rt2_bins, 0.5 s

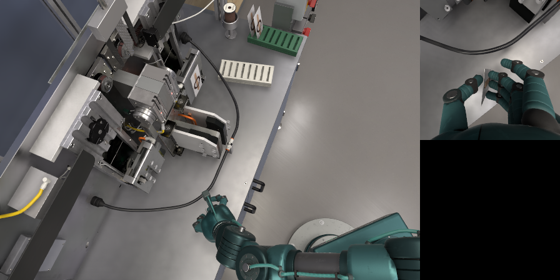R 361 468 100, 48 14 -87, 10 -99 -11, 10, tips 0 -24 144, 35 27 147, 12 4 144, -12 4 144, -35 -2 136. Camera 227 425 1035, 35 -4 -94, -37 -92 -10

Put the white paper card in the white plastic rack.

0 128 128 128 128 127 127 249 128 134 127 128 128 128 128 128 128 128 128 128 128 129 130
